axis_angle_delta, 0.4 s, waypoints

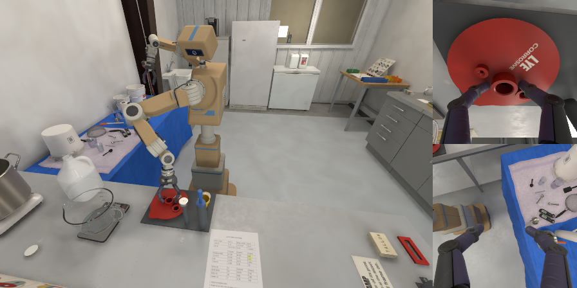R 492 -188 427, 12 37 -92, 95 -32 0, 75, tips 0 -46 146, 0 45 147. L 101 592 37, -4 34 -94, -99 -10 0, 51, tips 0 33 147, 0 -35 147. Base. Camera -238 1173 807, 12 -82 -56, -99 -14 -1

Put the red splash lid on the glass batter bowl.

right position: 0.0 0.0 0.0; gripper: 7.4; thumb: 0.0 0.0 0.0; index: 0.0 0.0 0.0
left position: 0.1 0.0 -0.4; rotation: -0.71 -0.70 0.03 0.4; gripper: 4.2; thumb: 0.0 -0.7 -0.2; index: 0.0 0.6 -0.1
base: 0.0 0.0 0.0
